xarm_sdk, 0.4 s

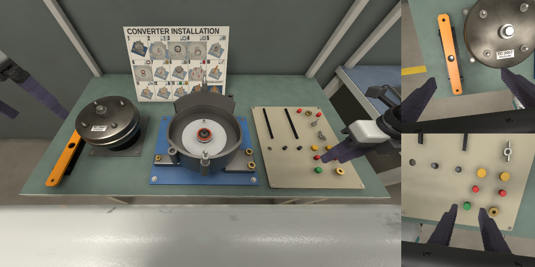R 323 -415 85, 0 1 -100, -1 -100 -1, 42. L 399 435 213, 0 0 -100, -1 -100 0, 128. Base. Head 0 57. Camera 140 0 516, 54 0 -84, 0 -100 0
right.set_servo_cartesian([323.0, -415.3, 85.3, -179.4, 0.1, -0.5])
right.set_gripper_position(278)
left.set_servo_cartesian([399.1, 435.5, 213.3, 179.7, 0.0, -0.5])
left.set_gripper_position(850)
base.move(0.0, 0.0, 0.0)
head.move(-0.1, 57.3)

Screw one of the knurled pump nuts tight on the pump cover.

right.set_servo_cartesian([308.2, -479.9, 51.0, -179.8, 0.1, -0.6])
left.set_servo_cartesian([398.9, 435.3, 213.4, 179.8, 0.0, -0.5])
base.move(0.2, 0.0, 0.0)
head.move(0.0, 57.3)
